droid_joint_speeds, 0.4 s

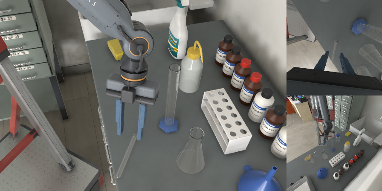R joints -24 25 113 -25 46 -61, 563 137 76, 9 -29 -95, 97 22 3, 48. Torso joints 581. Camera 840 -262 773, -34 57 -75, 86 51 0

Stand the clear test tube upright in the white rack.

[0.00, 0.05, -0.05, 0.02, 0.05, -0.02, 0.63, 0.000]
